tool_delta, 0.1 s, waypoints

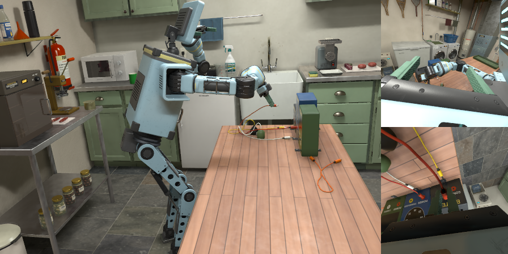R 426 538 1896, 47 87 -17, 33 1 94, 13. L 91 116 2083, 66 7 -75, -75 9 -65, 110. Base. Camera 682, -3 32 95, 100 8 0

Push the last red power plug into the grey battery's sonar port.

R493514575496500495487 L500500501 B500500500
